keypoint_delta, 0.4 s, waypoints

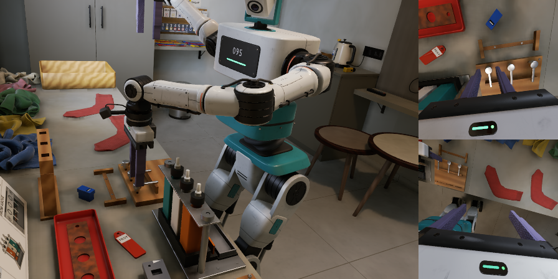R -197 167 1264, 0 100 0, -54 0 84, 128. L -152 512 863, 0 100 0, -43 0 90, 44. Base. Camera 1362, 4 40 92, 99 -10 0

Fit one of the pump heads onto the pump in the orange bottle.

R500500500 L502527502499501500499501500 B500500500
